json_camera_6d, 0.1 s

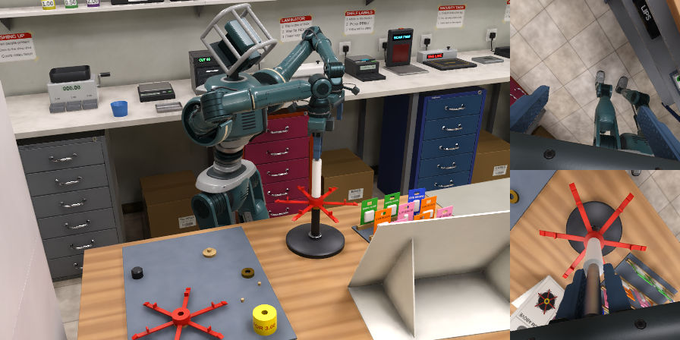R 191 -53 1485, 3 90 43, 27 -42 87, 22. L 317 -197 1970, 3 91 42, -53 37 -76, 110. Base. Camera 907, -3 -91 -42
{"right": {"position": [0.191, -0.053, 1.485], "rotation": [-0.962, -0.093, 0.256, 0.271, -0.419, 0.867], "gripper": 0.022}, "left": {"position": [0.317, -0.197, 1.970], "rotation": [0.846, 0.199, -0.495, -0.532, 0.373, -0.760], "gripper": 0.110}, "base": [0.000, 0.000, 0.000]}

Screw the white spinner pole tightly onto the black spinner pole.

{"right": {"position": [0.191, -0.052, 1.484], "rotation": [-0.977, 0.110, -0.181, -0.210, -0.409, 0.888], "gripper": 0.022}, "left": {"position": [0.317, -0.197, 1.970], "rotation": [0.846, 0.199, -0.495, -0.532, 0.373, -0.760], "gripper": 0.110}, "base": [0.000, 0.000, 0.000]}
